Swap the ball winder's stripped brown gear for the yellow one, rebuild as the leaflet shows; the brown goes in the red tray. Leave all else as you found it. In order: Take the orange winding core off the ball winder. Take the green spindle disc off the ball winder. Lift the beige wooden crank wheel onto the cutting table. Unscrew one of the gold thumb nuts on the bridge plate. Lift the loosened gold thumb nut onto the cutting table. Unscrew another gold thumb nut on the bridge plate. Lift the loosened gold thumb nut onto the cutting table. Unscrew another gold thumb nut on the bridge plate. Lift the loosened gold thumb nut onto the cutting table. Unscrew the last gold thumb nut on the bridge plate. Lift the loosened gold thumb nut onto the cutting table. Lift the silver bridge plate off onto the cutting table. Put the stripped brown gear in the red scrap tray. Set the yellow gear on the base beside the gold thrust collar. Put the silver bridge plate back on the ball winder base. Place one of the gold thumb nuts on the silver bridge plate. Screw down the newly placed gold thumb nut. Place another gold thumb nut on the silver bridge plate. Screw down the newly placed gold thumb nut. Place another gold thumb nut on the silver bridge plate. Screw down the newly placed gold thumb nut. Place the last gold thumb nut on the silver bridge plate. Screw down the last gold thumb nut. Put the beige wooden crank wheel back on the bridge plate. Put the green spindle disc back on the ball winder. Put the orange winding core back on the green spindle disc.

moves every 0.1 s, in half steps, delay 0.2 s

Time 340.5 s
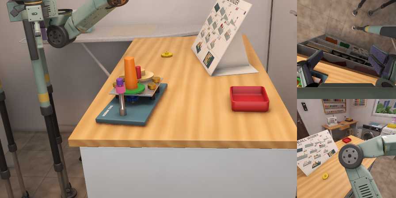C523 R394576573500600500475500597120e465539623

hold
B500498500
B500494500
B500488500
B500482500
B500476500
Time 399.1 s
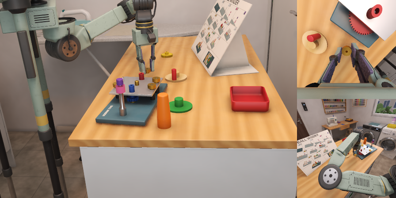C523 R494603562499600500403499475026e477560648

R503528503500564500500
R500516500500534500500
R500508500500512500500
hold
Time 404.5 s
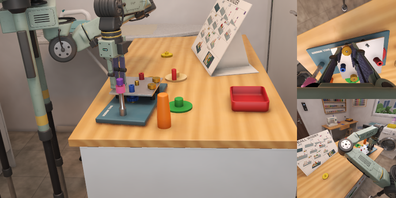C523 R469599519500600500537500593026e491550606

R499500502499380502500e504510498
R499500502499378502500e500502500
R498500499499380502500e500500500
R498500499500380500500e500500500
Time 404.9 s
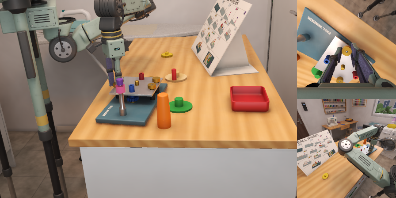C523 R469599519500600500451500587026e491550606

R498500499500380500500e501502498
R498500499500378500500e503504503
R498500499499380502500e500500503
R498500499498378499500e502502501
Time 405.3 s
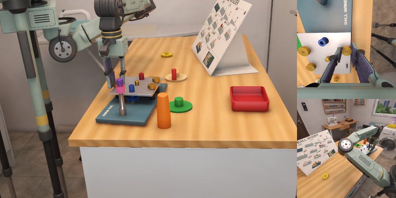C523 R469599519500600500401500517026e491549606

R498500499498380499500e500502500
R498500499500382500500e499498502
R500500497499380502500e501504498
R500500497499378502500e500498500
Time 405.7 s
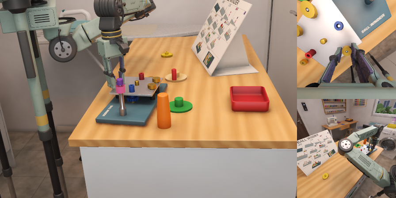C523 R469599519500600500425500434026e491550606

R500500497500378500500e499496502
R500500497498378499500e503506500
R501500498498378499500e497494503
R501500498500388500510e499496502
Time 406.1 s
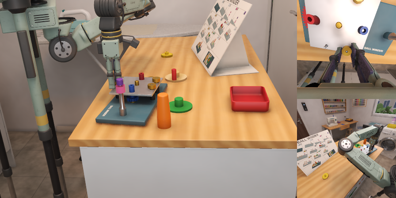C523 R468599519500600500504500400026e490549606

R501500498500430500507e504508498
R501500498498474499500
hold
R499498502500508500500
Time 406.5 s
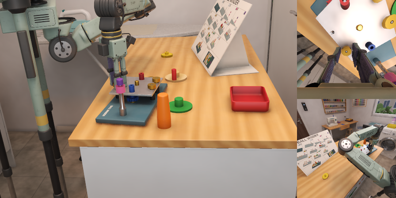C523 R469599519500600500564500423033e491549606

R500500500500550500500
R500500500500596500500e520548486
R500500500500618500500
R500500500500620500500e508522494
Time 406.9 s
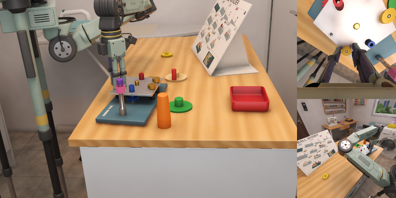C523 R469599519500600500544500410033e491551606

R500500500500622500500e500500497
R500500500501620498500e500500497
R500502500500620500500e498498499
R500500500500622500500e501504498
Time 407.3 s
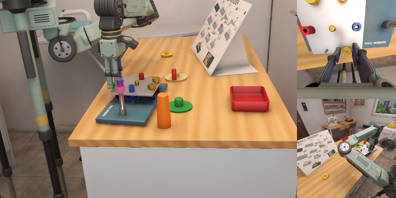C523 R469598519500600500458500409033e494557604

R500498500500620500500e500498500
R500500500500622500500e501502498
R500500500500620500500e500500500
R500500500500622500500e500500500
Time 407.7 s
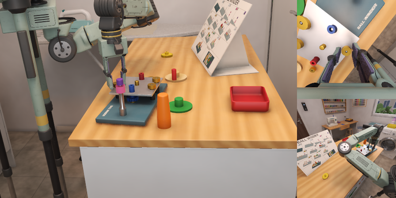C523 R469599519500600500403500475033e494558604

R500500500500620500500e501504498
R500500500500622500500e499498502
R500500500500620500500e501504498
R500500500500620500500e500500500
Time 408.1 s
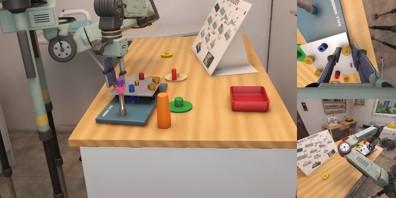C523 R469599519500600500421500561033e494558603

R498502499500620500500e500498500
R500500500500620500500e500500500
R500500500500622500500e499496502
R500500500500618500500e501504498
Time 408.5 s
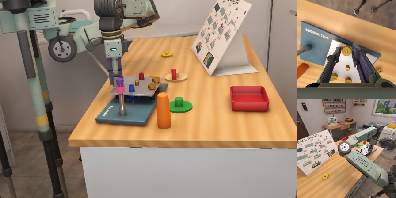C523 R468599519500600500498500600033e494558603

R500500500500622500500e500500500
R500500500500622500500e500502500
R500500500500620500500e500500500
R500500500500612500486
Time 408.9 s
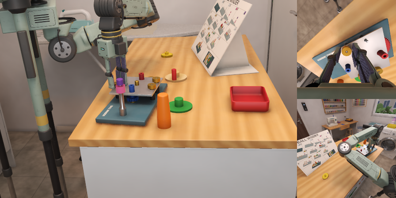C523 R469599519500600500577500564033e494558603

R500500500500570500500
R500500500500526500500
hold
hold
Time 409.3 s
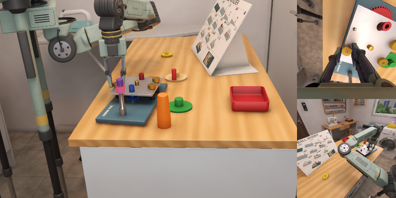C523 R468599519500600500600500506026e495561602

hold
R500500500500492500492
R500500500500450500500
R500500500500404500500e483452517
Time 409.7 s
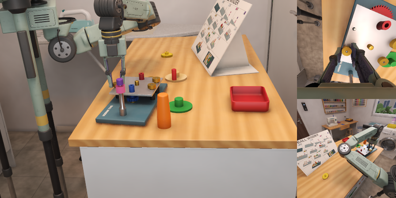C523 R468599519500600500600500505026e495561602

R500500500500384500500
R500500500500380500500
R500500500500380500500e488472508
R500500500500380500500e495488503
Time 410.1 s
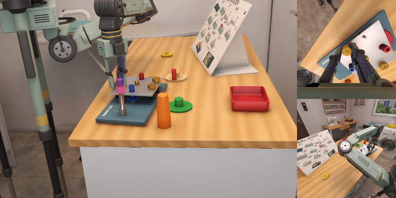C523 R468599519500600500574500568026e492553605

R500500500500378500500e497494500
R500500500500378500500e501504498
R500500500500378500500e504508498
R500500500500378500500e500500500
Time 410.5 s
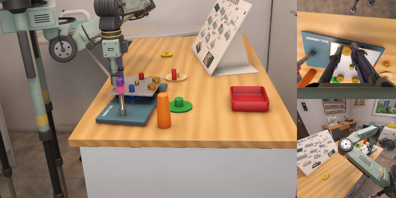C523 R469599519500600500494500600026e490549606

R500500500500380500500e500500500
R500500500500378500500e500500500
R500500500499382502500e500500500
R498500499499378502500e502502501
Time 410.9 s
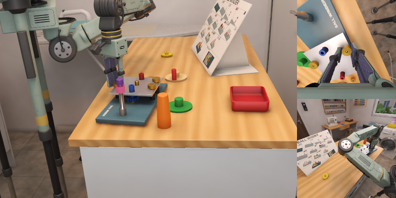C523 R469599519500600500418500558026e491550606

R498500499500378500500e500498500
R498500499500378500500e502502501
R498500499500382500500e500500500
R498500499500380500500e499496502
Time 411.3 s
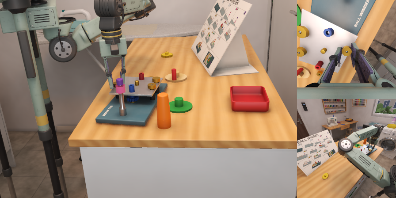C523 R469599519500600500404500473026e491549606

R498500499500380500500e502502501
R498500499500376500500e504510498
R498500499498378499500e500500503
R500500497498378499500e500500500
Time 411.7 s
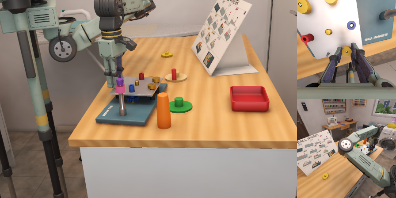C523 R469598519500600500460500408026e491549606

R500500497500378500500e497492500
R501500498499386502500e499498502
R501500498499428502500e502504501
hold
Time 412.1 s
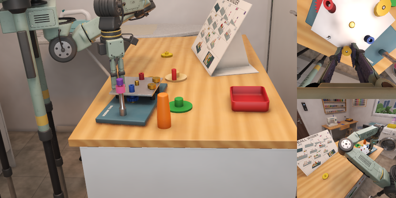C523 R468598519500600500546500411026e490549606

hold
R501500498498500499500
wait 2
R501500498500500500510
R501500498500500500507
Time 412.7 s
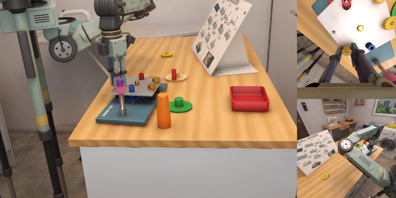C523 R468598519500600500564500423026e491549606

hold
hold
R500500500498510499500
R500500500498550499500
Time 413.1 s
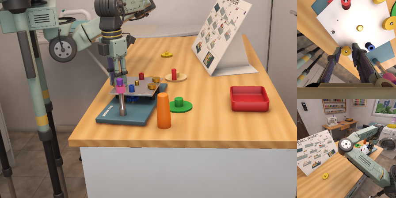C523 R469598519500600500565500424033e491549606

R500500500500594500500e520546486
R500500500500616500500
R500500500500620500500e511528491
R500500500501620498500e504510493
